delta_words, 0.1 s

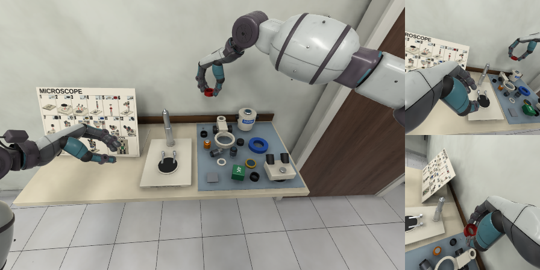R 30 333 625, -3 100 0, -74 -2 67, 33, tips 21 31 153, 33 86 155, 9 84 154. L -275 392 349, 69 70 14, 20 0 -98, 32, tips 21 -32 153, 33 -84 155, 9 -84 154. Base. Head -3 43. Camera 1352, 0 68 73, 100 0 0

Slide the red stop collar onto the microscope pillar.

R left 54 near 13 ccw 5 close 15t501514497i499493499m500493498 L right 0 tipaway 0 open 1t500500500i500500500m500500499 B500500500
